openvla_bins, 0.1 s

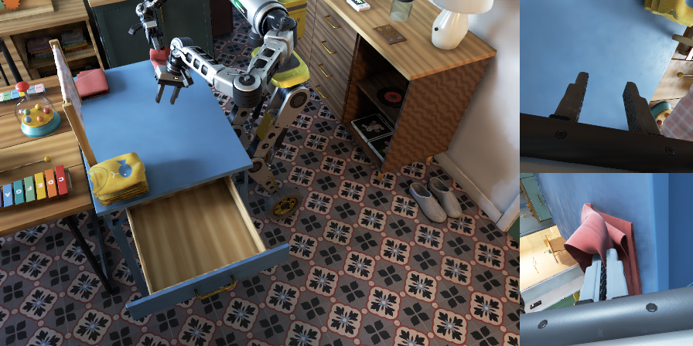R -455 -547 1948, 35 93 -15, -19 23 95, 4. L -332 -258 1522, -39 72 58, -83 0 -56, 42. Base. Camera 1949, 0 -65 -76

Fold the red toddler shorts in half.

128 129 130 117 131 125 3 128 128 128 128 128 128 98 128 128 128
